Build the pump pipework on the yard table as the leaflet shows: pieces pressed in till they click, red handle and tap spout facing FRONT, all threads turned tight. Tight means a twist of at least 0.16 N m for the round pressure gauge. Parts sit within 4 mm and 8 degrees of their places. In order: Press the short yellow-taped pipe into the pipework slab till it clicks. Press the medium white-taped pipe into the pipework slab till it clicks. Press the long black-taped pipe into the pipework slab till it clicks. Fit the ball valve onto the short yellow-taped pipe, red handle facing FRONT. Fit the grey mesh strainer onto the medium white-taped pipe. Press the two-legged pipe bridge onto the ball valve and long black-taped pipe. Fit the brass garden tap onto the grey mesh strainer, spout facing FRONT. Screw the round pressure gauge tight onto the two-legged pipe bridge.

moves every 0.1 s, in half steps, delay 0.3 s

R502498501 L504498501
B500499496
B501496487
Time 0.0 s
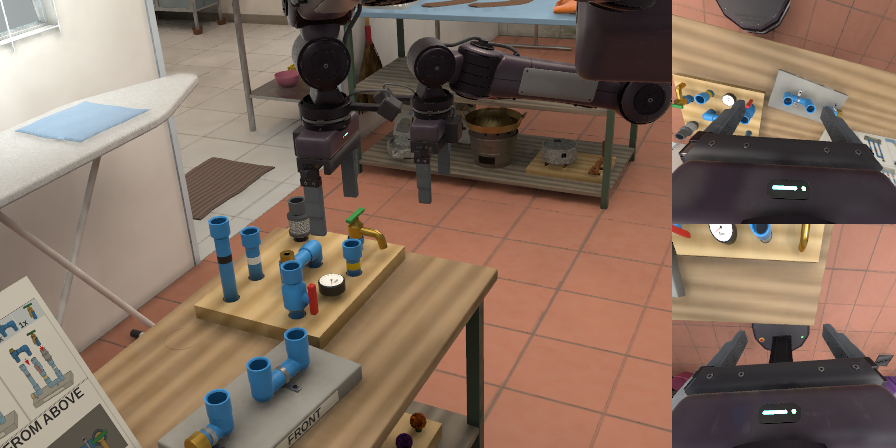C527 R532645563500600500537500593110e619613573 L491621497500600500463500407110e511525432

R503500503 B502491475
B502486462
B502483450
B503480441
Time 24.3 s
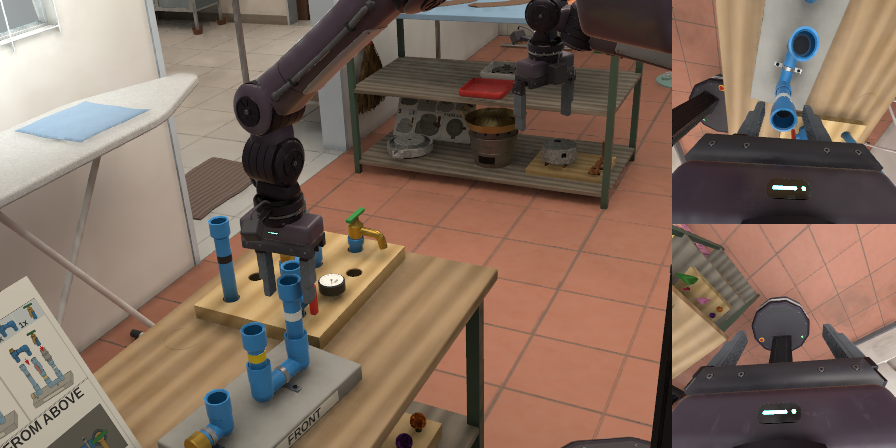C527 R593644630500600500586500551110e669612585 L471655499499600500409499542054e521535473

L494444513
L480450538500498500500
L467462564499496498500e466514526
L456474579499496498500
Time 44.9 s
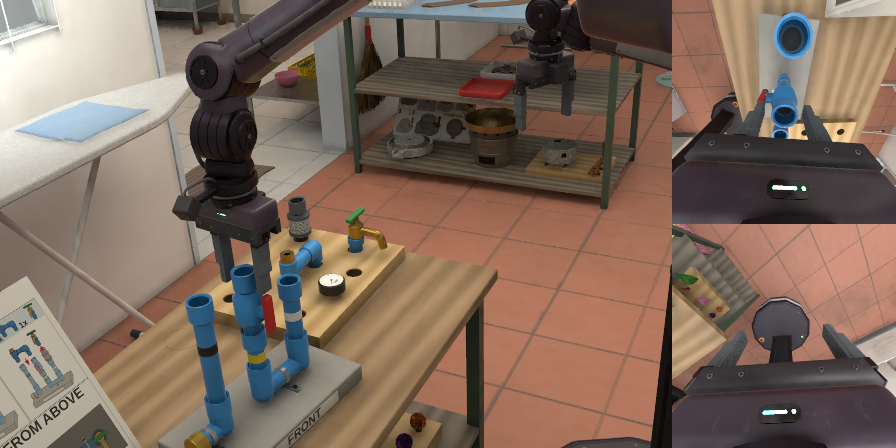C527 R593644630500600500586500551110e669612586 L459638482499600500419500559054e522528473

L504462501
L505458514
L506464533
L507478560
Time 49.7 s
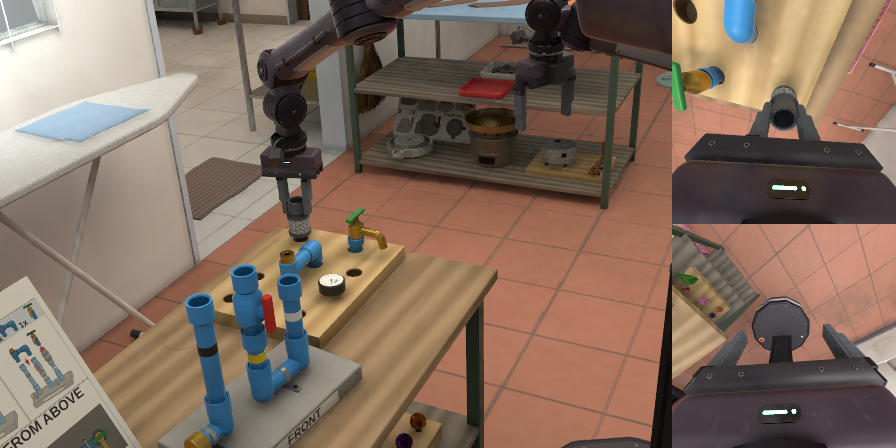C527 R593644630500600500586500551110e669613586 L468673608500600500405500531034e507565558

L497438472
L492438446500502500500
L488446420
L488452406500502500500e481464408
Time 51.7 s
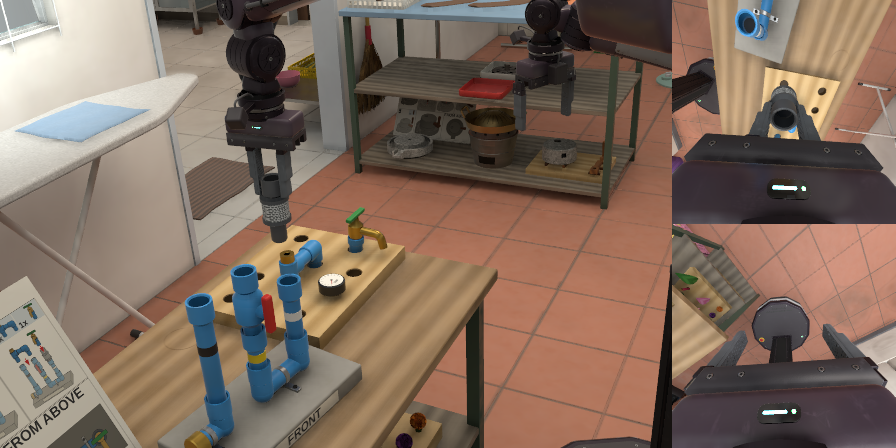C527 R593644630500600500586500551110e669613586 L467625525500600501409500541034e519529475

L517482422
L512498445
L508510471
L504510486498500499500
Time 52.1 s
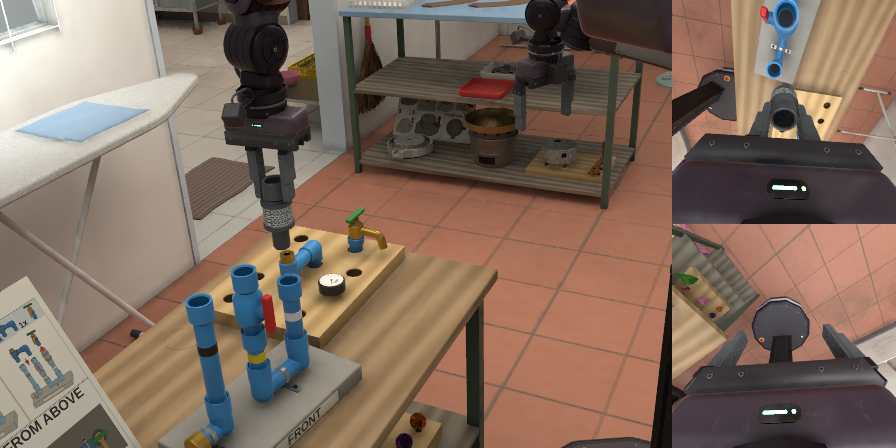C527 R593644630500600500586500551110e669613586 L470618505500600500410500543034e530519469

hold
hold
hold
hold
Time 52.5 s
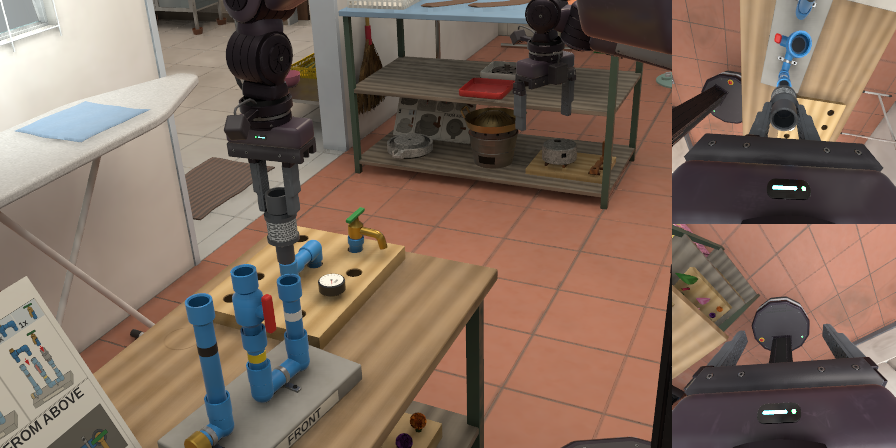C527 R593644630500600500586500551110e669613586 L471620499500600500410500543034e531518468

L504498499
L504504501
L504514501
L502522499499500502500
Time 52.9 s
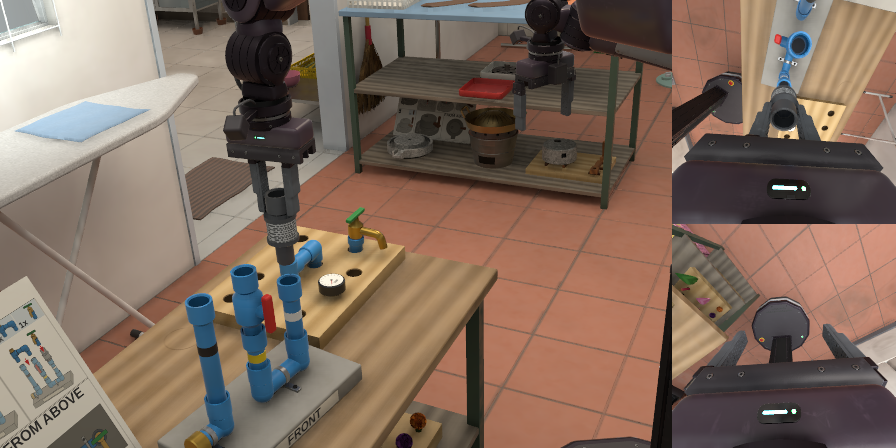C527 R593644630500600500586500551110e669613586 L471619499500600500410500543034e531518468

L502524499
L504524499
L504522499
L504522499
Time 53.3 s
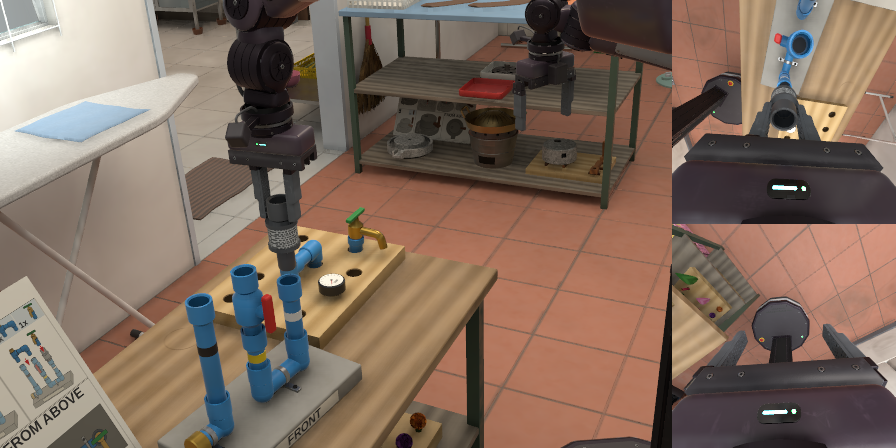C527 R593645630500600500586500551110e669613586 L471623499500600500410500543034e530519469

L502522501
L502522499
L502522499
L504518499
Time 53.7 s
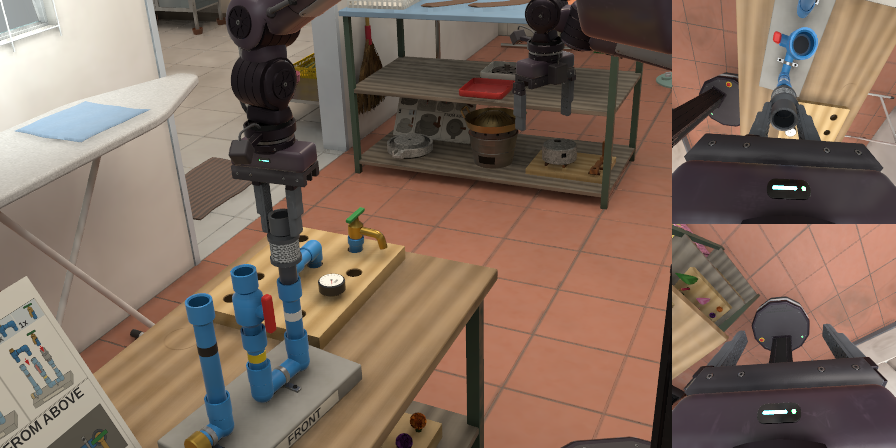C527 R593644630500600500586500551110e669613586 L472629499499600500410500543034e528521470

L504514499
L504518499
L502522499
L502524499
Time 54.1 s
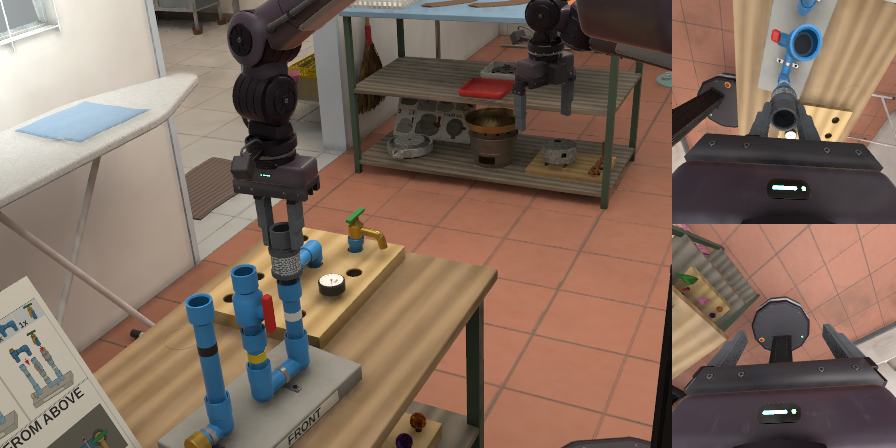C527 R593644630500600500586500551110e669612586 L471633499499600500410499543034e527521471

hold
hold
L504514499
L504504499
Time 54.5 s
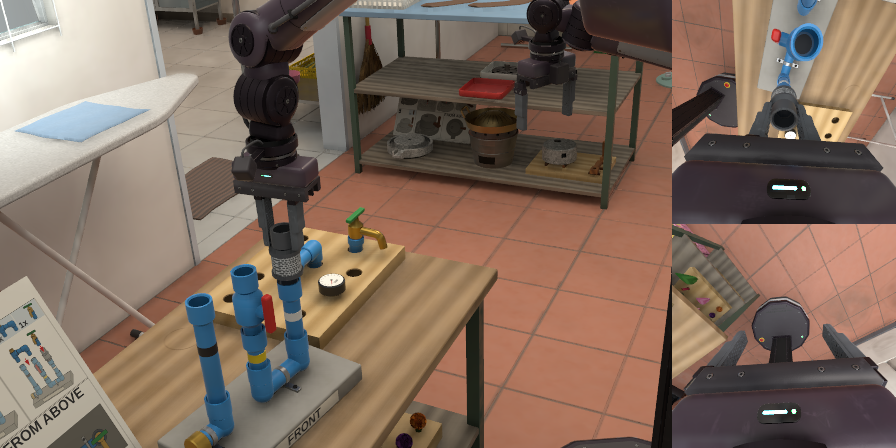C527 R594645630500600500586500551110e669612586 L471633499499600500409499542034e526522471

L504498499
L504492499
hold
hold
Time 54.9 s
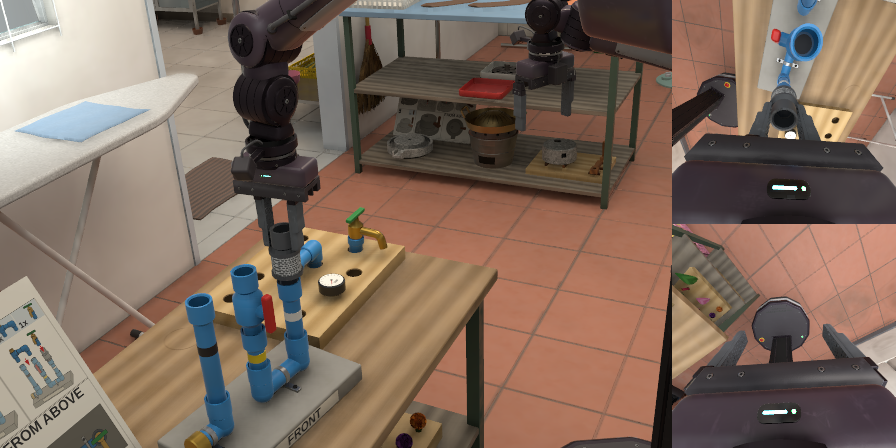C527 R593645630500600500586500551110e669613586 L471633499500600500409500542034e527521471

hold
hold
L504494499500500500520
L504496499
hold
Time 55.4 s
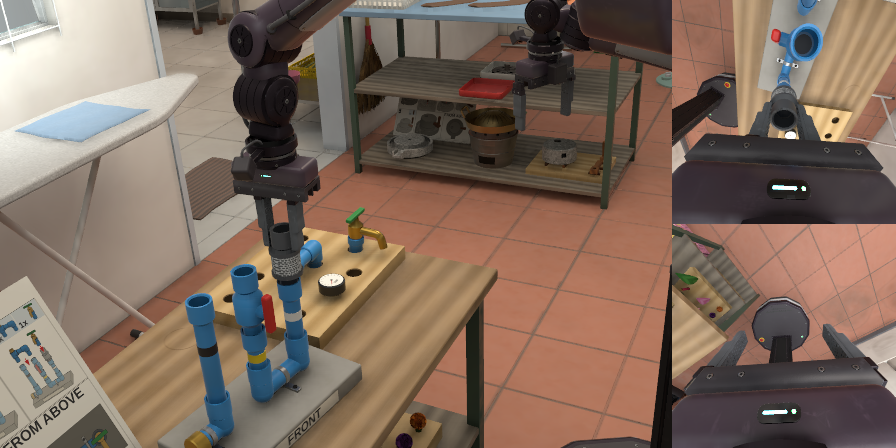C527 R593644630500600500586500551110e669613586 L471633499499600500409499542034e527521470

hold
hold
hold
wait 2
L502482501e505504495
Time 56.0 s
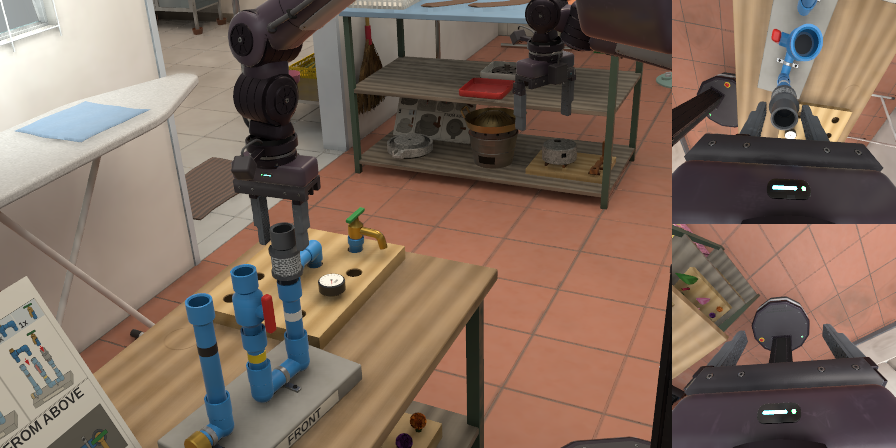C527 R593644630500600500586500551110e669613586 L472633499499600500409499542054e527521470

L502464501
L504454507
L505456520
L502474546500502500500
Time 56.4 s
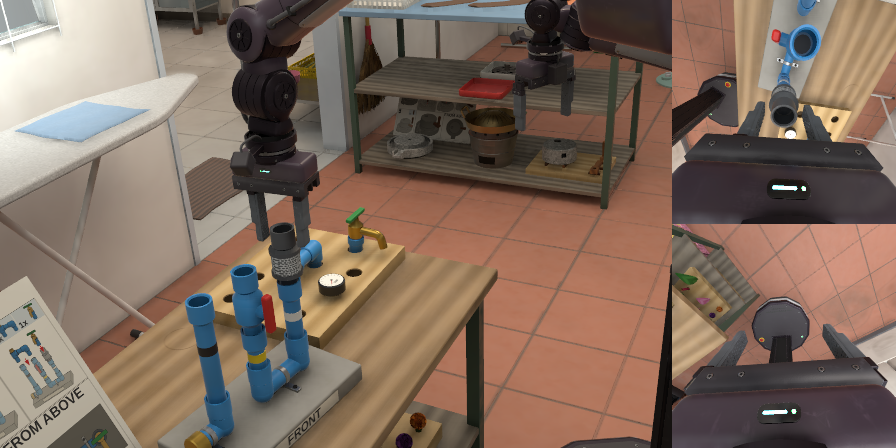C527 R593645630500600500586500551110e669613586 L471629499499600500409500542054e529521469

L500496570
L499516589
L500530595500502500496
L502540594500504500500
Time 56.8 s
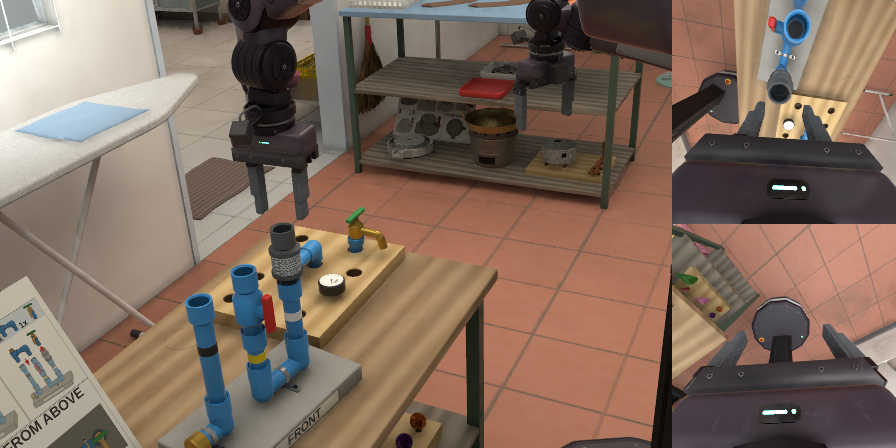C527 R594644630500600500586500551110e669613586 L471624509499600500410499543054e526521471

L503544592
L503546590500502500500
L504550588500504500500
L503556583
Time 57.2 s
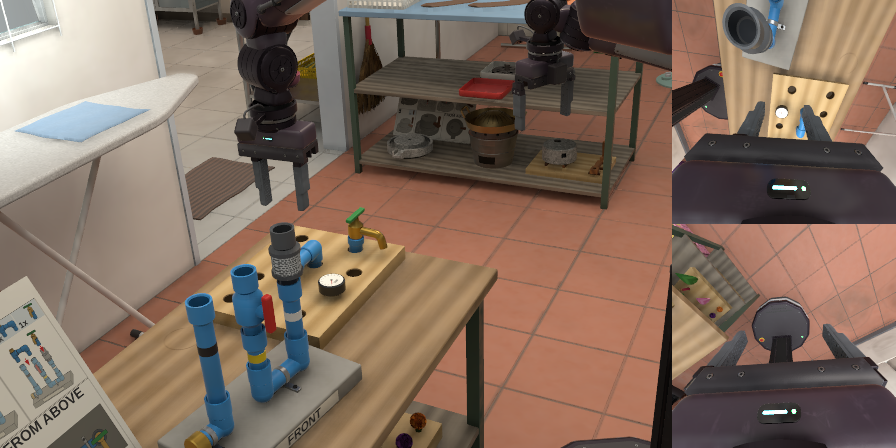C527 R593644630500600500586500551110e669613586 L471632530500600500411500545054e514529480

L501560581502502501500
L502564579502504501500
L503568575
L502572571499502502500e478552577
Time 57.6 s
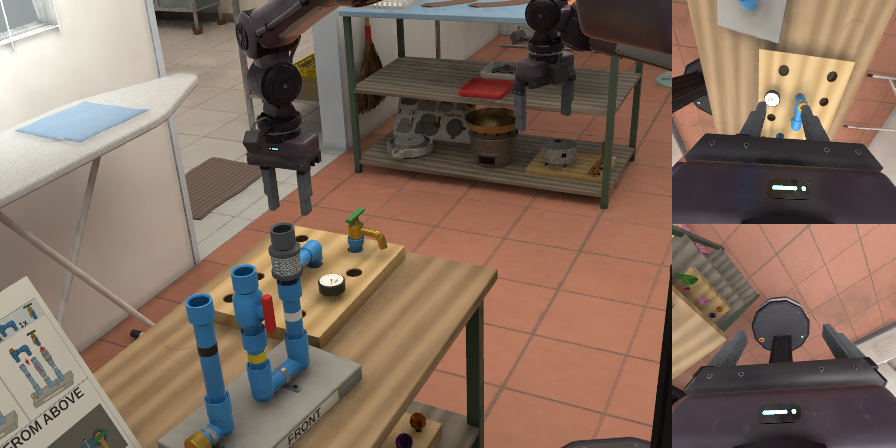C527 R593644630500600500586500551110e669613586 L470645549501600500412500547050e504539494

L501574566499502502500e483548580
L501572558
L503568544502502501500
L504552526
